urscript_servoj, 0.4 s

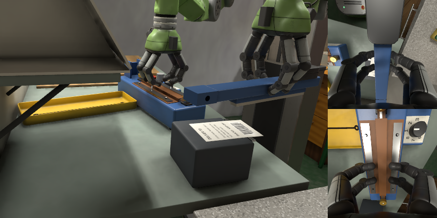R joints -32 18 43 44 131 132 -16, 524 84 80, 1 0 -100, -100 0 -1, 26, tips 18 -21 131, 18 21 130, -18 21 131, -18 -21 131. L joints 26 -7 80 41 116 152 0, 483 396 160, 0 0 -100, 1 100 0, 29, tips 18 22 146, 18 -23 146, -18 -23 146, -18 22 146. Torso joints 822. Base. Camera 926 731 292, -50 -79 -35, -85 52 5
servoj([-0.5669, 0.3133, 0.7527, 0.7709, 2.2905, 2.3084, -0.2805]) # right
rq_move(203) # right
set_thumb([0.018, -0.021, 0.131]) # right
set_index([0.018, 0.021, 0.130]) # right
set_middle([-0.018, 0.021, 0.131]) # right
set_ring([-0.018, -0.021, 0.131]) # right
servoj([0.4579, -0.1136, 1.4047, 0.7095, 2.0305, 2.6585, -0.0069]) # left
rq_move(197) # left
set_thumb([0.018, 0.022, 0.146]) # left
set_index([0.018, -0.023, 0.146]) # left
set_middle([-0.018, -0.023, 0.146]) # left
set_ring([-0.018, 0.022, 0.146]) # left
set_torso([0.822])
set_base([0.000, 0.000, 0.0000])

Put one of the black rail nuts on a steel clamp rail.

servoj([-0.4200, 0.0877, 1.0530, 0.8319, 2.1704, 2.5362, -0.5224]) # right
rq_move(200) # right
set_thumb([0.018, -0.022, 0.131]) # right
set_index([0.018, 0.022, 0.130]) # right
set_middle([-0.018, 0.022, 0.130]) # right
set_ring([-0.018, -0.022, 0.131]) # right
servoj([0.4566, -0.1172, 1.4118, 0.7085, 2.0271, 2.6621, -0.0088]) # left
rq_move(226) # left
set_thumb([0.018, -0.011, 0.129]) # left
set_index([0.019, 0.023, 0.118]) # left
set_middle([-0.017, 0.023, 0.118]) # left
set_ring([-0.017, -0.024, 0.118]) # left
set_base([0.000, 0.000, 0.0001])
